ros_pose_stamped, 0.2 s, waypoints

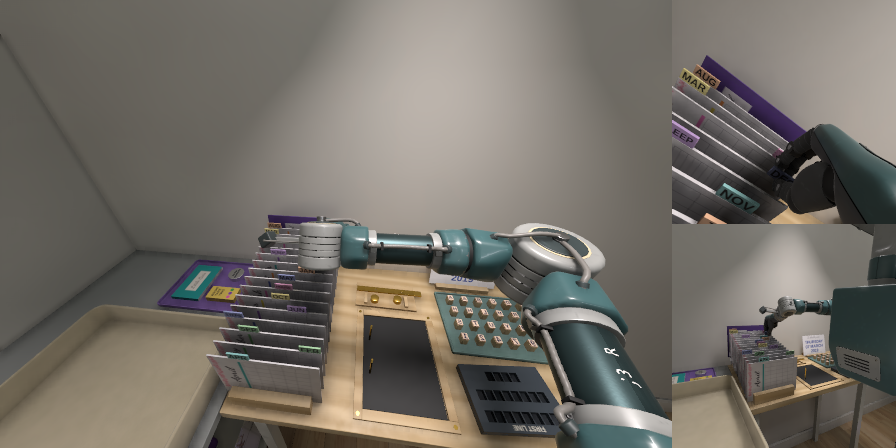R 592 21 208, 34 -3 -94, 93 -10 34, 0, tips 15 41 123, 24 53 125, 6 54 125, -9 40 61, -21 39 55. Base. Camera 143 -2 581, 84 0 -55, 0 -100 0
pose: {position: {x: 0.5916, y: 0.0213, z: 0.2084}, orientation: {x: 0.734, y: 0.656, z: 0.118, w: 0.129}}
gripper: {position: 0.0000}
thumb: {thumb_x: 0.0148, thumb_y: 0.0405, thumb_z: 0.1234}
index: {index_x: 0.0241, index_y: 0.0534, index_z: 0.1248}
middle: {middle_x: 0.0063, middle_y: 0.0536, middle_z: 0.1250}
ring: {ring_x: -0.0095, ring_y: 0.0400, ring_z: 0.0611}
little: {little_x: -0.0205, little_y: 0.0391, little_z: 0.0551}
base: {forward: 0.0000, left: 0.0000, turn_left: 0.000}

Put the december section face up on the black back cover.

pose: {position: {x: 0.5917, y: 0.0215, z: 0.2085}, orientation: {x: 0.734, y: 0.656, z: 0.119, w: 0.129}}
thumb: {thumb_x: 0.0171, thumb_y: 0.0601, thumb_z: 0.1151}
index: {index_x: 0.0217, index_y: 0.0439, index_z: 0.1210}
middle: {middle_x: 0.0053, middle_y: 0.0442, middle_z: 0.1202}
ring: {ring_x: -0.0095, ring_y: 0.0400, ring_z: 0.0581}
little: {little_x: -0.0205, little_y: 0.0391, little_z: 0.0532}
